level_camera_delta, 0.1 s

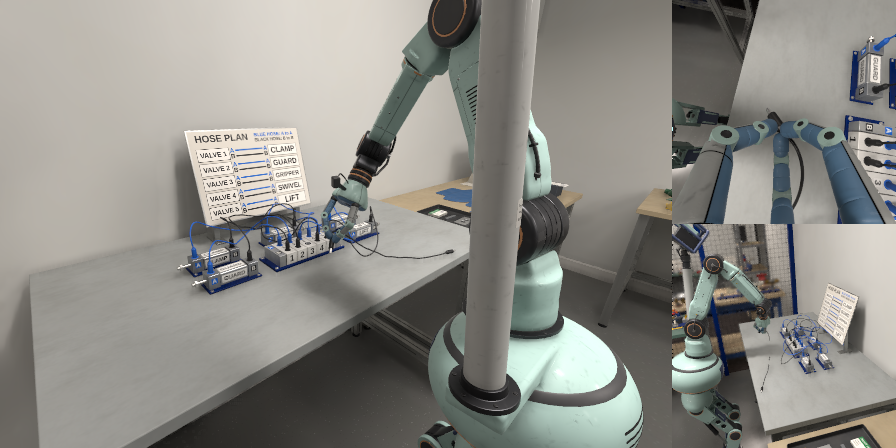R 2 324 758, -39 82 -41, -44 23 87, 5, tips 0 -17 146, 8 0 143, -6 -1 141. Base. Camera 1321, 1 36 93, 100 -3 0

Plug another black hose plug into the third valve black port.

R491500520512488509502t500501500i486498492m515497490 B500500500
